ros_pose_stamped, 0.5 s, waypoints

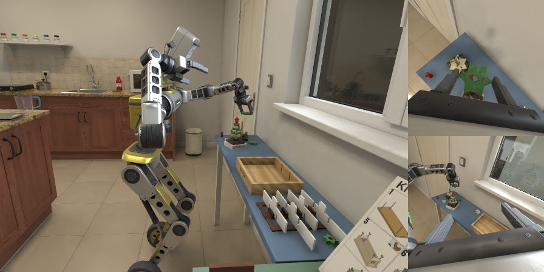R 230 -213 1236, 69 66 -29, 71 -56 42, 110. L 501 351 996, 36 34 -87, 70 -72 1, 75. Base. Camera 361 -1225 1276, -8 96 -28, 100 9 3
right_pose: {position: {x: 0.2298, y: -0.2129, z: 1.2357}, orientation: {x: -0.658, y: -0.460, z: -0.589, w: 0.090}}
right_gripper: {position: 0.1100}
left_pose: {position: {x: 0.5006, y: 0.3508, z: 0.9961}, orientation: {x: -0.895, y: -0.366, z: -0.239, w: 0.092}}
left_gripper: {position: 0.0752}
base: {forward: 0.0000, left: 0.0000, turn_left: 0.000}

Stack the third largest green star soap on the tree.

left_pose: {position: {x: 0.4830, y: 0.4208, z: 0.9560}, orientation: {x: -0.835, y: -0.487, z: -0.222, w: 0.126}}
left_gripper: {position: 0.0653}
base: {forward: -0.0002, left: 0.0000, turn_left: 0.000}
